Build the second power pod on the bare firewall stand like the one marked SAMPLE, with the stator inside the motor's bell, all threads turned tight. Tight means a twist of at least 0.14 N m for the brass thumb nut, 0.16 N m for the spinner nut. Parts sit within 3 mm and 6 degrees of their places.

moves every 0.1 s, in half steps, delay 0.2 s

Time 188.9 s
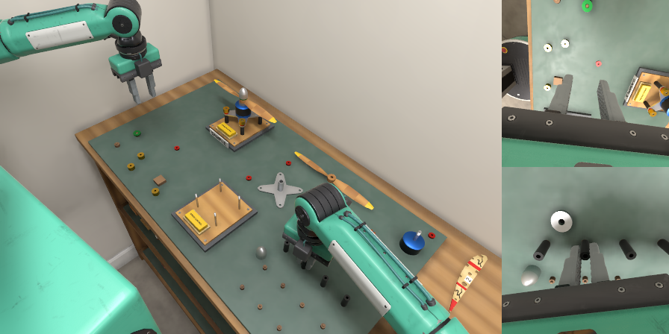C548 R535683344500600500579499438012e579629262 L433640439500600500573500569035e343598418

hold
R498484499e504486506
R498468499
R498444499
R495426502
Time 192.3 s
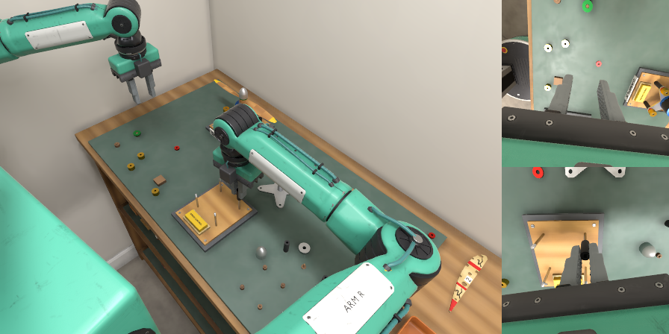C548 R497668382501600500578500438011e559622314 L432640439500600500573500569035e343598418

R499496497
R499498497
R500502496
R500506496
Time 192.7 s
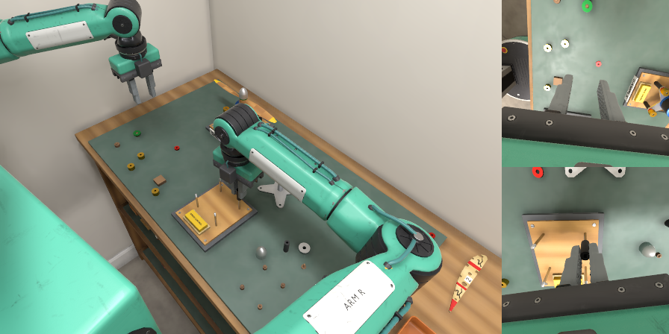C548 R497668382501600500578499438011e559621315 L433640439500600500573500569035e343598418

R500508496
hold
R502508496499500502500
hold
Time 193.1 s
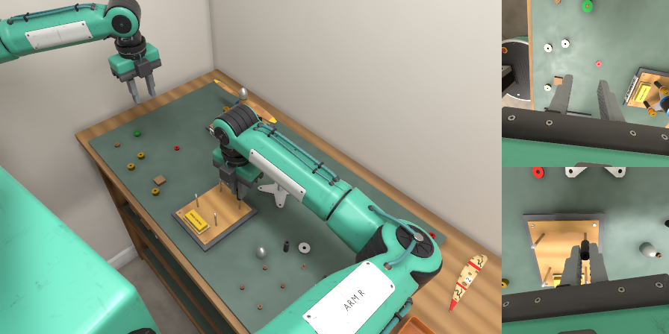C548 R497668382501600501578500438011e559622314 L432640439500600500573500569035e343598418

R500506496
R500502496
R500496496
hold
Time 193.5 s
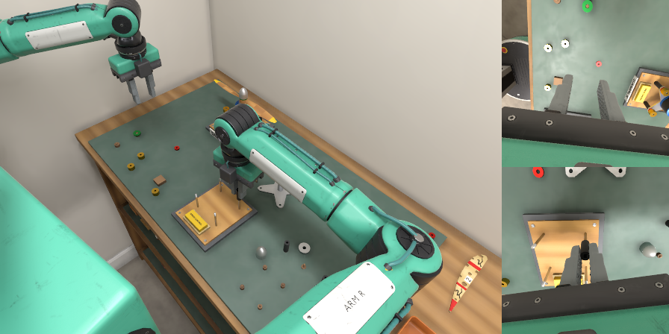C548 R497668382500600500578500438011e559622314 L433640439500600500573500569035e343598418

R501498498
R502504496
R502508496
hold
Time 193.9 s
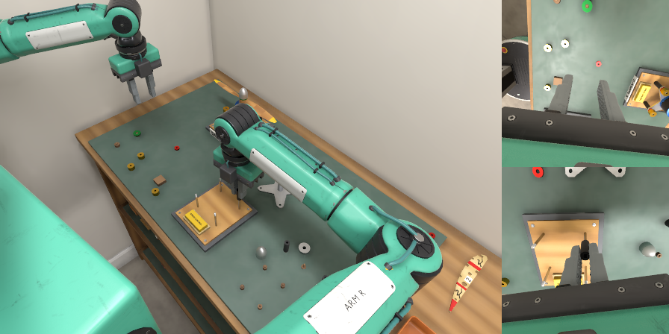C548 R497668382500600500578500438011e559622314 L433640439500600500573500569035e343598418

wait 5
R502498496
hold
hold
R501510498
R501524498
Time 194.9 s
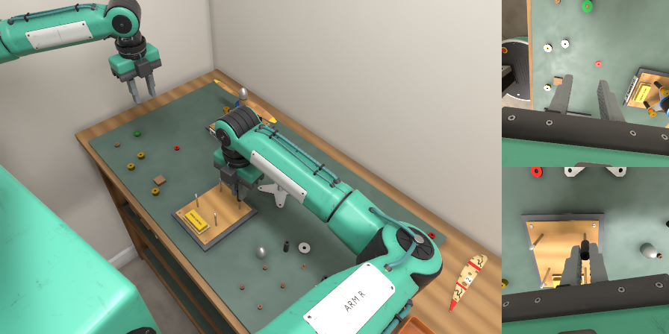C548 R497669382500600500578500438011e560622314 L432640439500600500573500569035e343598418

R501534498
R501536498
R501530498
R502522496
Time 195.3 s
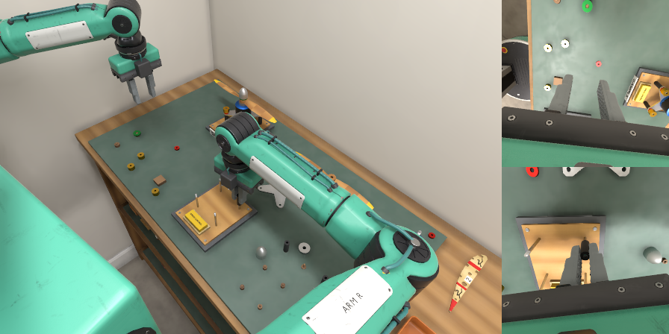C548 R497675382500600500578500438011e559626313 L433640439500600500573500569035e343598418

R501514498
R501508498500500500511
hold
hold
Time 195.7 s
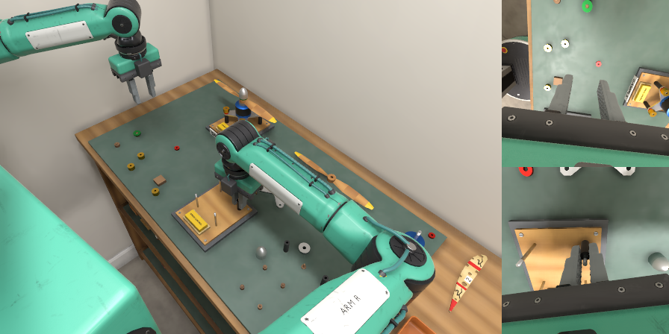C548 R497679382500600500578500438021e558627313 L432640439500600500573500569035e343598418

hold
hold
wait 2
R500478496
R500452496
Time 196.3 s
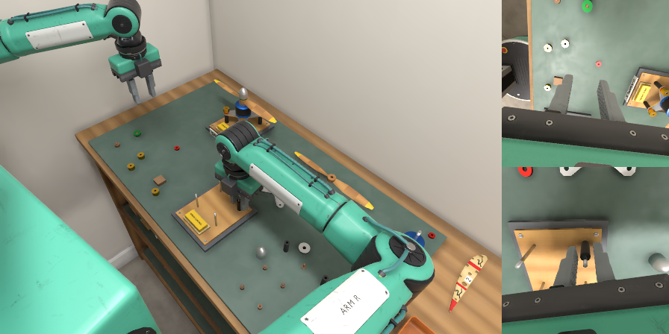C548 R497679382500600500578500438022e558627313 L433640439500600500573500569035e343598418

R504424495e510460507
R511410487500500500504e514452503
R526410470e528452483
R543422452
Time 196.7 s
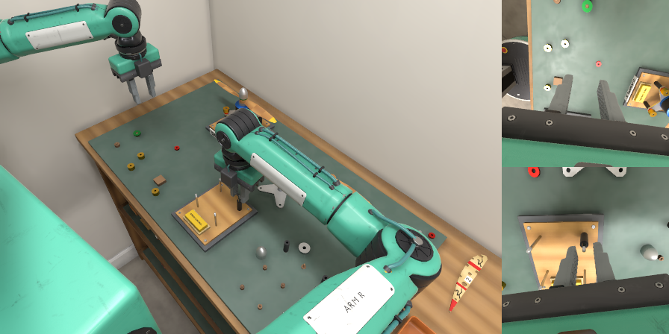C548 R498665381500600500578500438025e561620313 L432640439500600500573500569035e343598418

R560444436
R569462427
R573480422
R575490423
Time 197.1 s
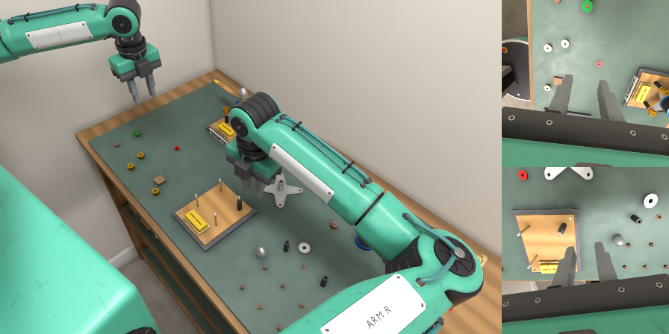C548 R509653369500600500578500438026e570614302 L433640439500600500573500569035e343598418

R574500421
R574508421
R573516422500498500500
R573520424
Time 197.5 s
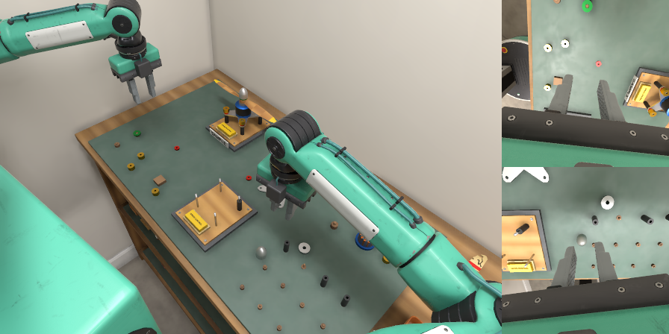C548 R524653354500600500578500438026e579614281 L433640439500600500573500569035e343598418

R573526422e519494389
R573530424
R569538427
R565544430
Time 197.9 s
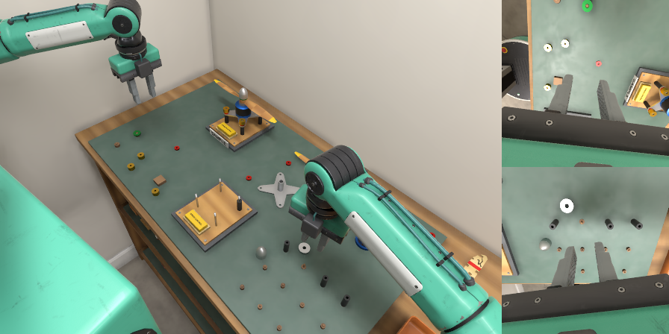C548 R540658338500600501579500439026e584614257 L433640439500600500573500569035e343598418

R560554436
R552560443
R534556461
R519544480
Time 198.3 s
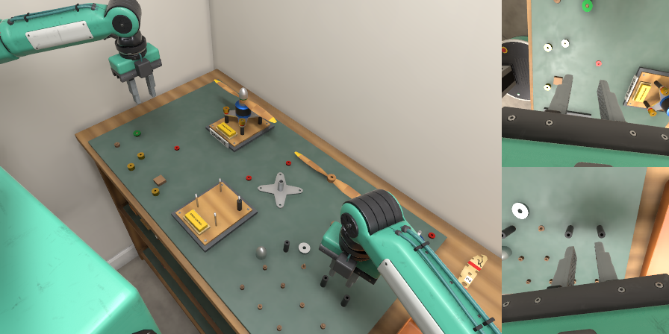C548 R552669325500600500579500439026e582614237 L433640439500600500573500569035e343598418

R505524494
R501506498
hold
hold
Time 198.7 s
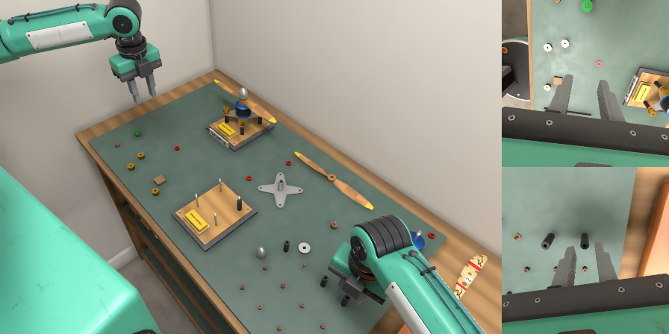C548 R555675323500600500579500439026e582615234 L433640439500600500573500569035e343598418

hold
hold
R497498501
hold
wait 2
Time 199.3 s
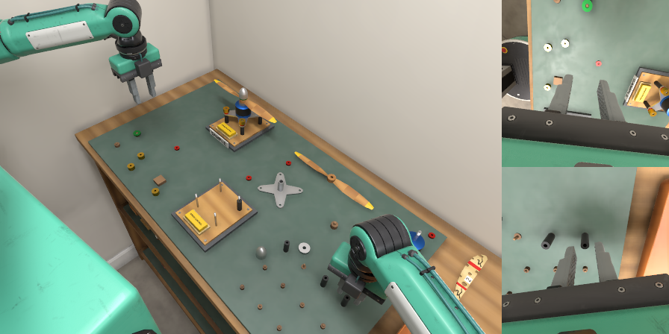C548 R555675323500600500579500439026e582615234 L433640439500600500573500569035e343598418

R498512499
R498526499
R499532497
R499528497
R499520497
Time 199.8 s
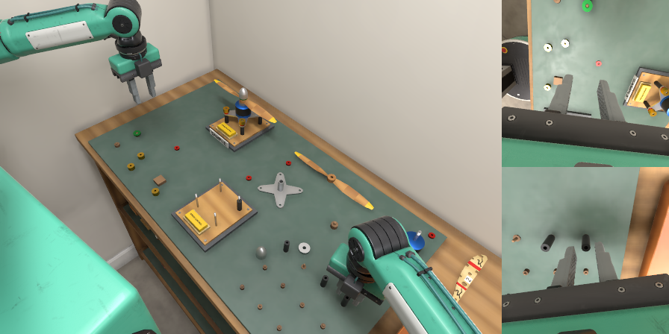C548 R555679323500600500579500439026e581617234 L433640439500600500573500569035e343598418

R499512497
hold
R498500499
R498498499500500500474
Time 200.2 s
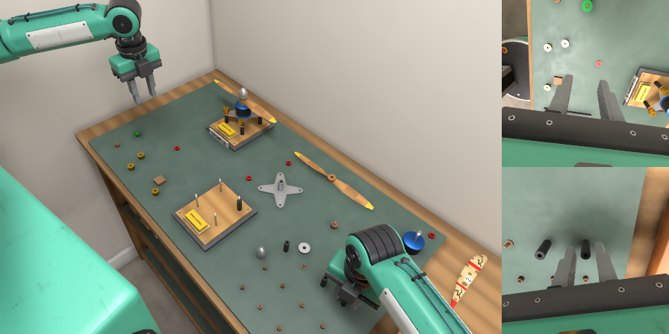C548 R555683323500600500579500439026e581618234 L433640439500600500573500569035e343598418

hold
hold
hold
hold
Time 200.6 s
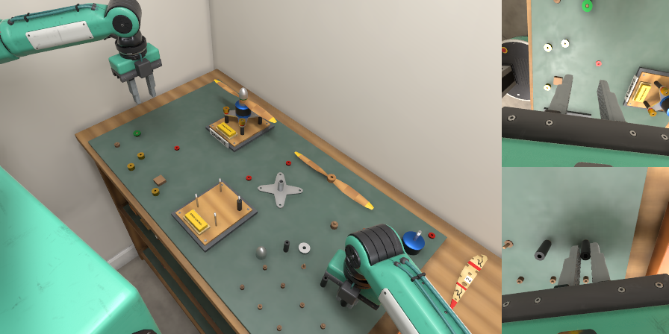C548 R555683323500600500579500439012e581618234 L433640439500600500573500569035e343598418

hold
R498484499e503490504
R498466499e504482506
R496442500
R488424505
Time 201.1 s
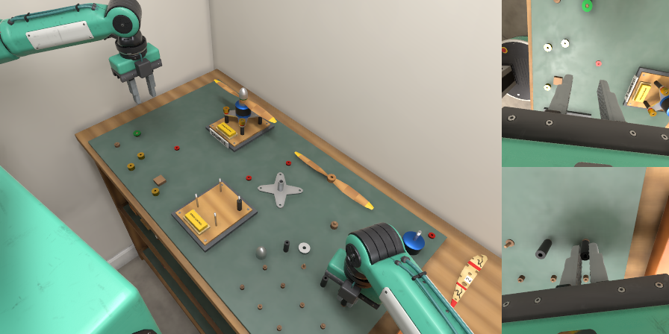C548 R555680323501600500579500439011e582616234 L433640439500600500573500569035e343598418

R468412520
R443416535
R424430547
R413448555
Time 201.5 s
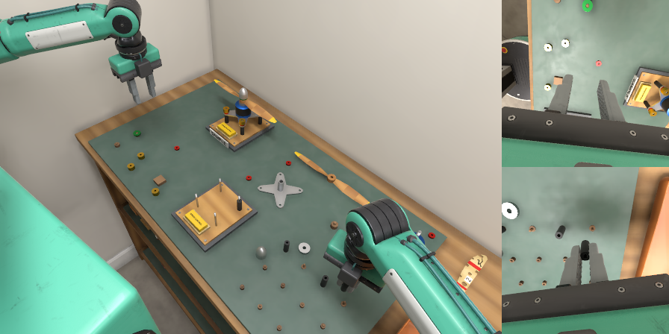C548 R548663327500600500579500439011e583613241 L433640439500600500573500569035e343598418

R404466560e499504622
R400478560500498500500
R400486560
R400490563
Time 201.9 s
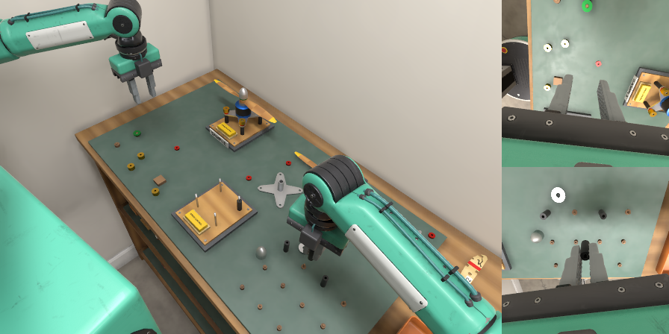C548 R529655339501600500579499439011e583614265 L433640439500600500573500569035e343598418

R400496563
R400502563e455504620
R401508561e454480613
R401510561e451478605
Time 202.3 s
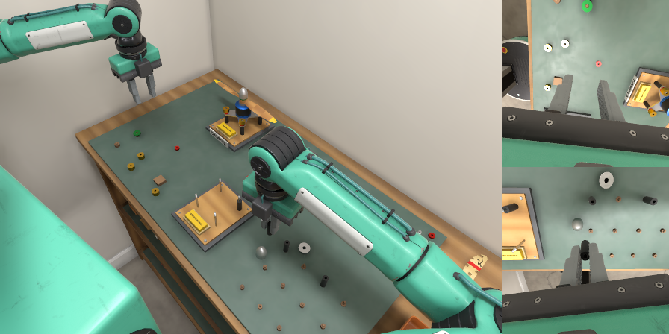C548 R509654353501600499579499439011e575616291 L433640439500600500573500569035e343598418

R405516558e440496600
R408520556
R431522542
R456520526
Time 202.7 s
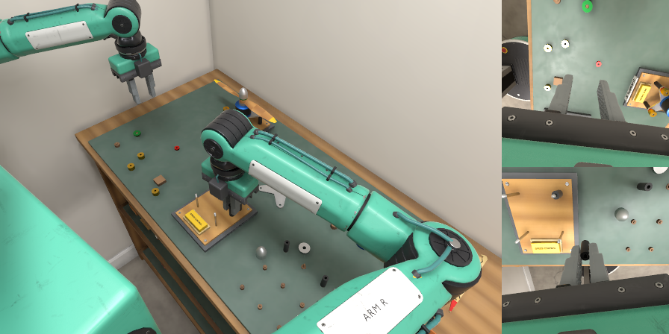C548 R489658366501600499579499439011e563614312 L432640439500600500573500569035e343598418

R480512510
hold
hold
hold
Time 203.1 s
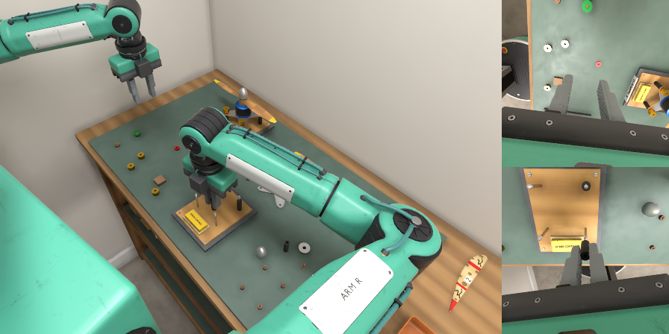C548 R482661369500600500579500439011e558616318 L433640439500600500573500569035e343598418

hold
hold
R502498496
R503498495
hold
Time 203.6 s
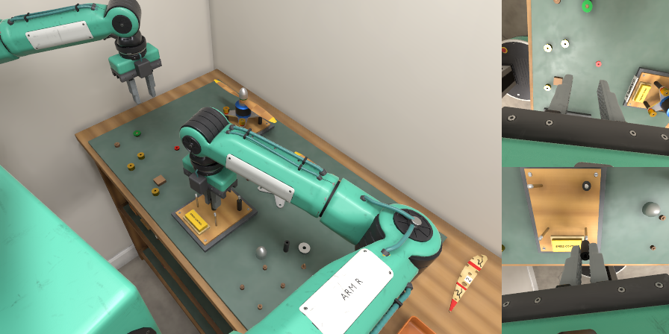C548 R482661370500600500579500439011e558616318 L432640439500600500573500569035e343598418

R502498496
hold
hold
R499510497
R499520497
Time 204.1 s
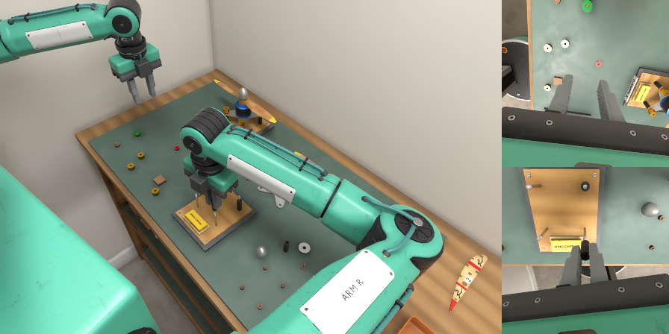C548 R483661369500600500579500439011e559616317 L433640439500600500573500569035e343598418

R499522497
R502518496
R502516496
R501516498
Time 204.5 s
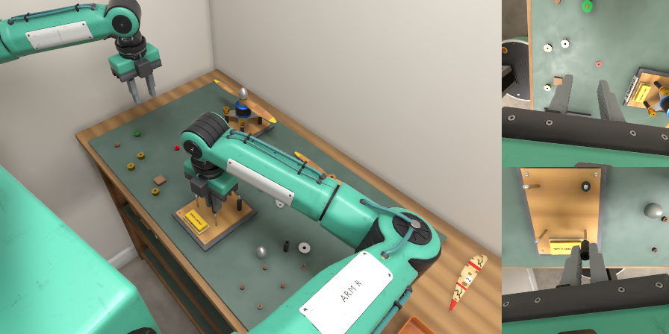C548 R483664369500600500579500439011e558618317 L433640439500600500573500569035e343598418

R499516497
R499512497
R501506498
R501502498
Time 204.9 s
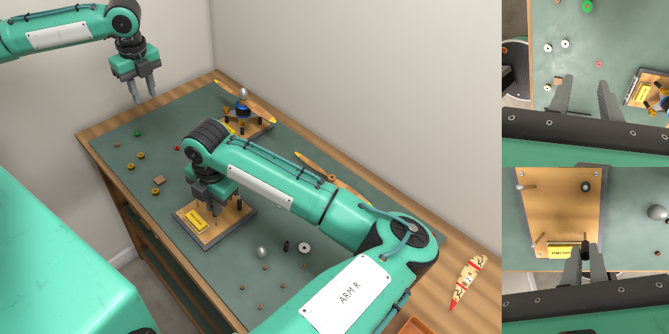C548 R483668369500600500579500439011e558620316 L433640439500600500573500569035e343598418

hold
hold
R502510496
R502524496
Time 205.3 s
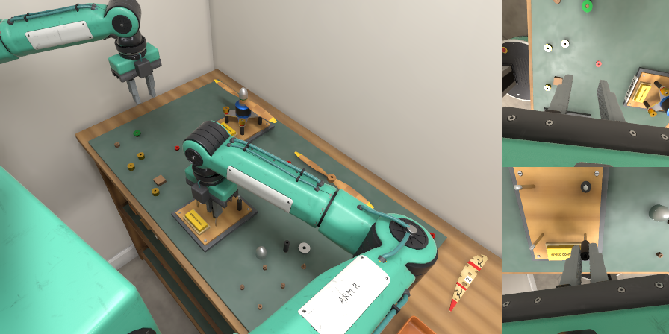C548 R483669369500600500579500439011e558621316 L433640439500600500573500569035e343598418

R500534496
R499534497
R501528498
R501522498
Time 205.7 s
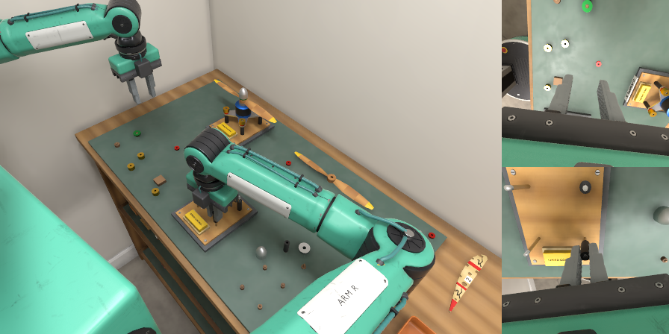C548 R483675369500600500579500439011e558624315 L433640439500600500573500569035e343598418

R501514498
R501508498500500500511
R501504498
hold
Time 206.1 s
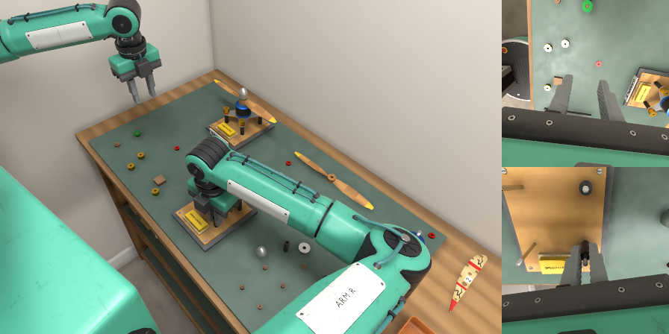C548 R483679369500600500579500439012e557626315 L433640439500600500573500569035e343598418

hold
hold
hold
R499476497e505480504
R500450496e505470507
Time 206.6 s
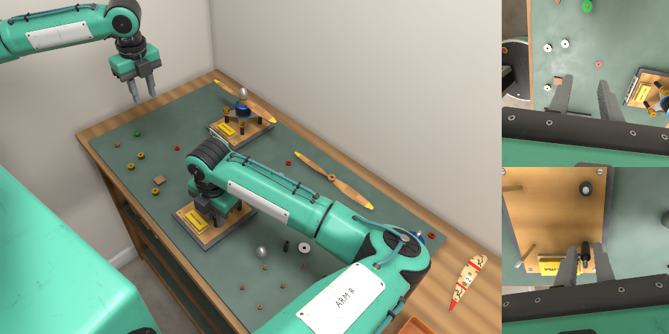C548 R483679369500600500579500439022e557626315 L433640439500600500573500569035e343598418

R504422495e508460506
R512408490500500500504e513456502
R532406480e528450485
R552420465
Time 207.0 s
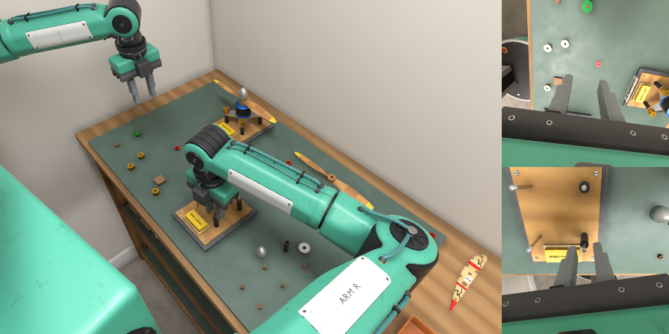C548 R484665369500600500579500439026e559618316 L432640439500600500573500569035e343598418

R576442454
R588464447
R593484445
R592496443
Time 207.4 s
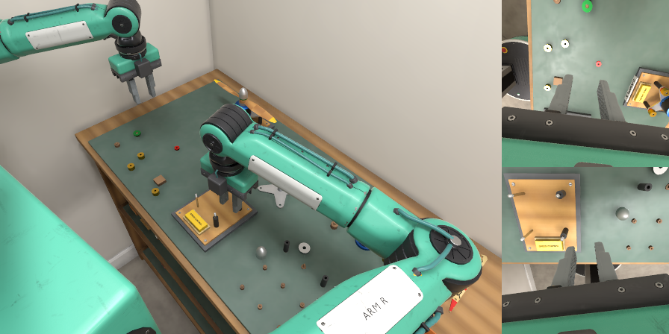C548 R498653361500600500579500439026e570611304 L433640439500600500573500569035e343598418

R592508444
R592516444
R592526444
R590532444e527500391
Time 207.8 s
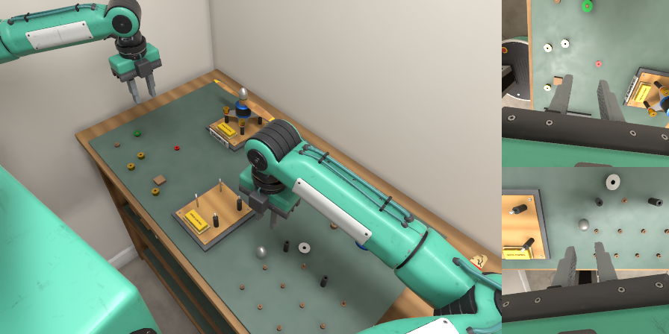C548 R517654350500600500579500439026e579611282 L433640439500600500573500569035e343598418

R588540447
R584548452500502500500
R576560454
R564564460
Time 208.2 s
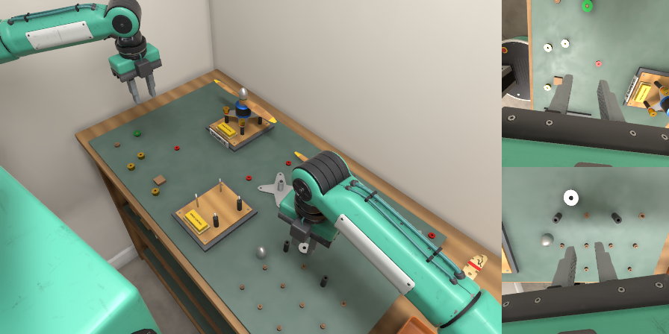C548 R535662339500600500579500439026e584612260 L433640439500600500573500569035e343598418

R542558474
R520544485
R504524495
R501508498
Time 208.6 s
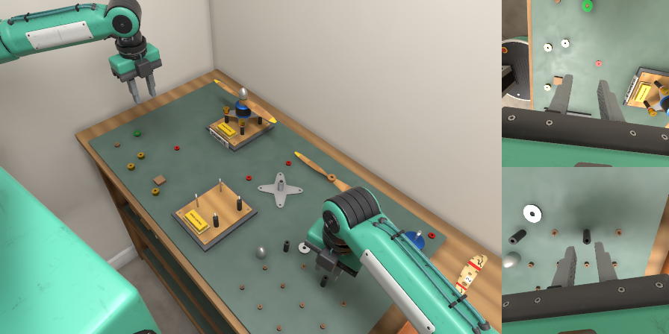C548 R545674333500600500579500439026e583616249 L433640439500600500573500569035e343598418

hold
hold
hold
hold
R498498499
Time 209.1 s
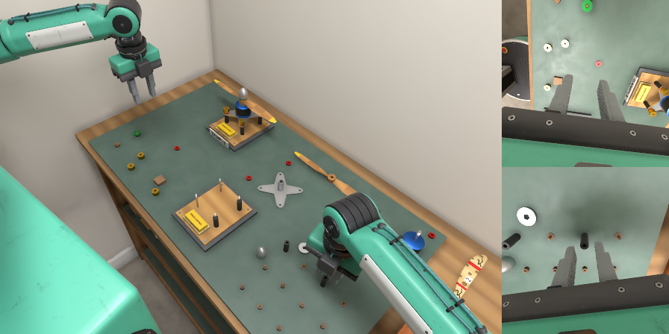C548 R545675333500600500579500439026e583616249 L433640439500600500573500569035e343598418

R497498501
hold
R498498499
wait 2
R499510497
R499524497
R499532497
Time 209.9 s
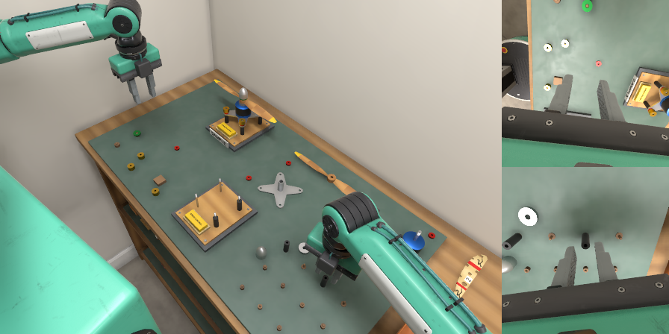C548 R545675334500600500579500439026e583616249 L433640439500600500573500569035e343598418

R499530497
R499520497
R498512499
hold
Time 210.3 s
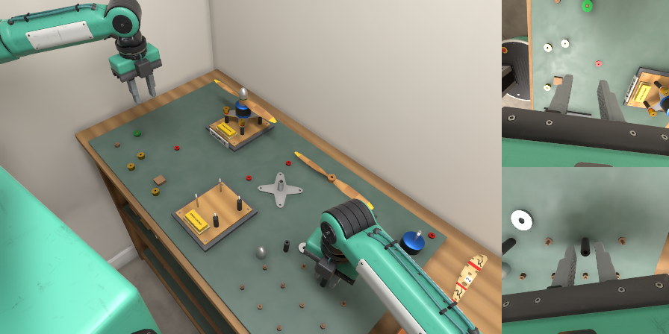C548 R545682333500600500579500438026e583619249 L433640439500600500573500569035e343598418

hold
hold
R499498497500500500474
hold
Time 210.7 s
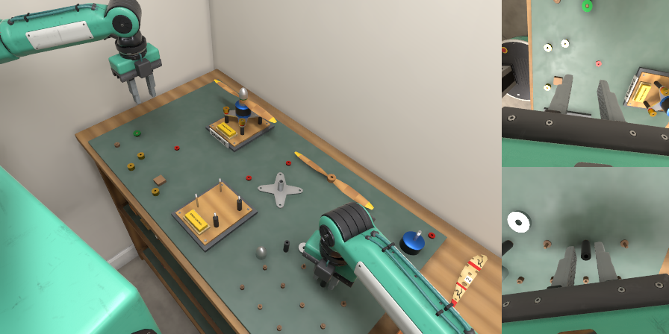C548 R545683334500600500579500439026e582619249 L433640439500600500573500569035e343598418

hold
hold
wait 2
R501486498
R501468498e503484504
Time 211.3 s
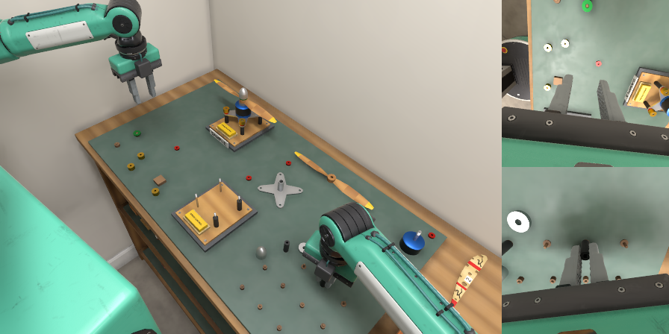C548 R545683333500600500579500439011e582619249 L433640439500600500573500569035e343598418

R497446501e505474507
R491430505e506470516
R478418518
R462418537
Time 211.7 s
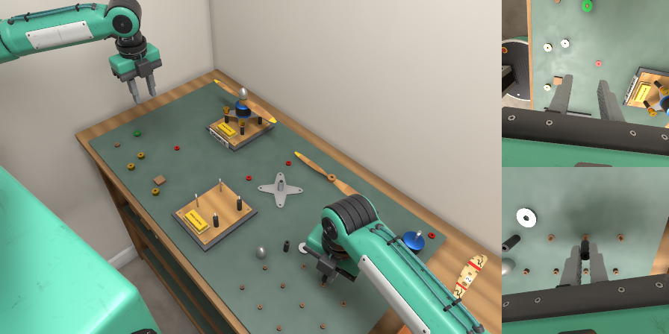C548 R544673334500600500579500439011e583615250 L433640439500600500573500569035e343598418

R447430554
R435446564
R430462570
R427472573
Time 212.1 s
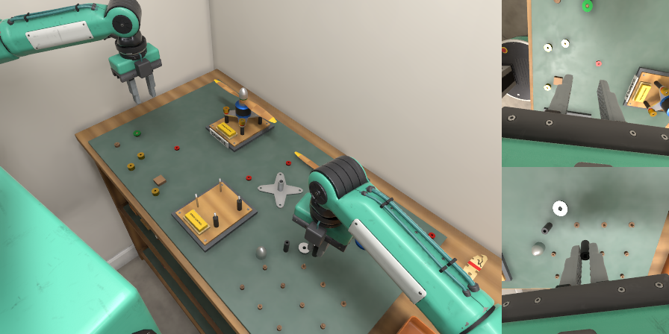C548 R535659344500600500579500439011e583612266 L433640439500600500573500569035e343598418

R427482573e471494610
R424488574
R424492574
R424496574
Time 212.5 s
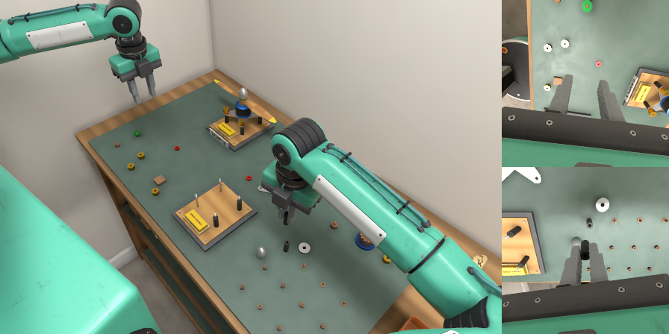C548 R519654360500600500579500438011e577611289 L433640439500600500573500569035e343598418

R427500573
R427504573503502499500
R427508573
R427512573e433502583
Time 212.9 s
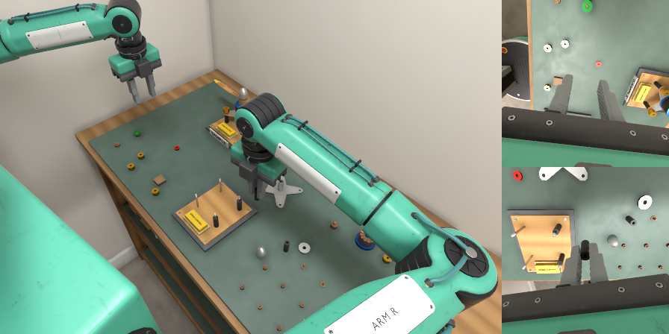C548 R503655376500600500578500438011e566612309 L433640439500600500573500569035e343598418

R427516571e432500576
R432518567
R449520551
R467518531
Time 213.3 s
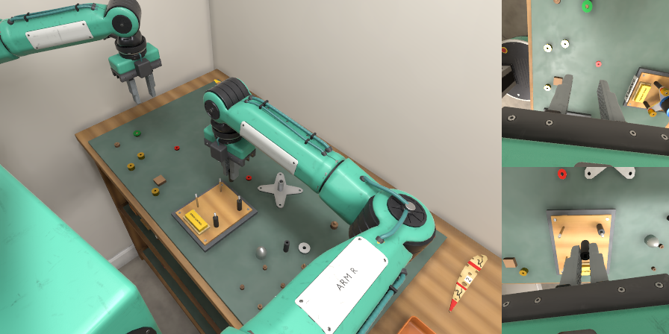C548 R488658392500600500578500438011e552612325 L432640439500600500573500569035e343598418

R487510514
hold
hold
hold
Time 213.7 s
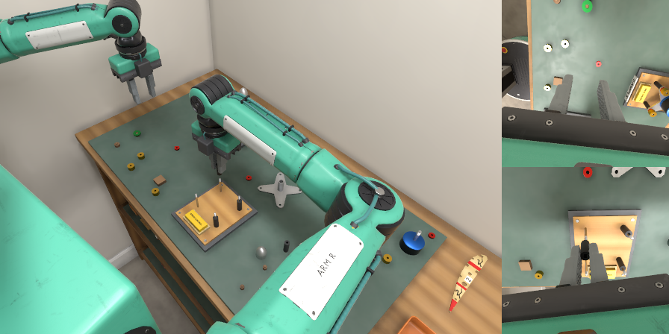C548 R484661396500600500578500438011e547613329 L433640439500600500573500569035e343598418

hold
hold
hold
hold
hold
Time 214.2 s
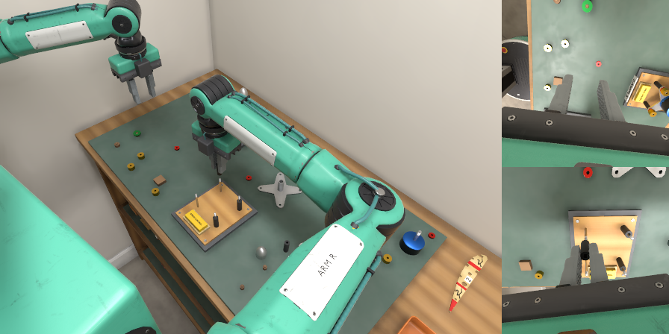C548 R484661396500600500578500438011e547613329 L433640439500600500573500569035e343598418

R501510494
R501520494
R502524496
R501520498
R501516498
R500514496500500500500
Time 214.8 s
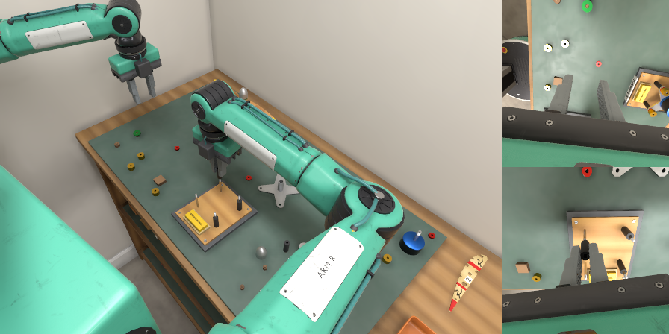C548 R484665396500600500578500438011e547616328 L433640439500600500573500569035e343598418

R500514496
R502514496
R501508498
hold
